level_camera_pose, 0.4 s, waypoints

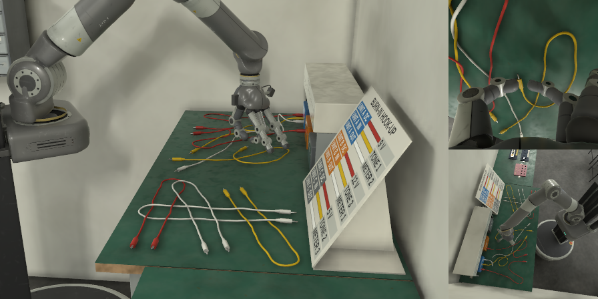R 76 530 1498, 1 100 -2, 63 -2 -78, 15, tips 0 -20 158, 30 125 157, 0 18 160, -30 124 157. Base. Camera 560, 0 35 94, 100 0 0
R519633625501600498563498422015t500500500i500500500m500500500r500500500 B500500500

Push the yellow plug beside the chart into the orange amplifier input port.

R518631624500600492592497461015
